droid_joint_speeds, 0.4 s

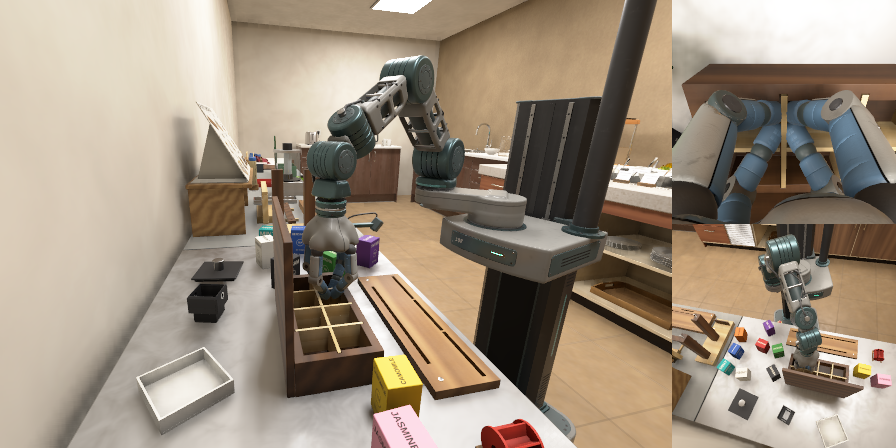R joints 58 -74 40 91 -1 48 -11, 570 -13 59, 1 1 -100, 88 47 1, 7, tips 0 -13 156, 13 0 157, 0 13 157, -13 0 156. Torso joints 573. Camera 870 507 376, -49 -82 -28, -86 51 2

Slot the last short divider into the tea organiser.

[0.00, 0.00, 0.00, 0.00, 0.00, 0.00, 0.00, 0.93, 0.000, -0.036, 0.016, 0.050, 0.000, 0.024, 0.000, 0.050, 0.024, -0.046, 0.000, 0.023, 0.000]
